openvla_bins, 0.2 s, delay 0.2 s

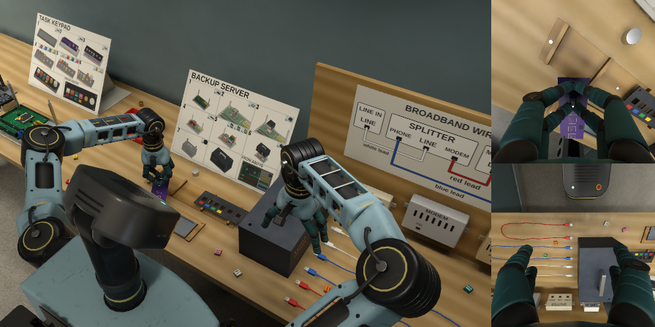R 110 150 1007, 0 73 68, -84 -37 40, 112, tips 19 -66 131, 19 66 131, -19 66 131, -19 -66 131. L -270 46 1413, 0 73 69, 100 -1 0, 0, tips 19 8 130, 19 -7 130, -19 -7 130, -19 7 130. Base. Camera 1872, 0 -73 -69

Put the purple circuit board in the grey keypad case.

128 128 128 128 128 128 255 128 128 128 128 128 128 128 128 128 128 128 128 132 136 119 129 172 170 0 128 128 128 128 128 128 128 128 128 128 128 128 128 128 128
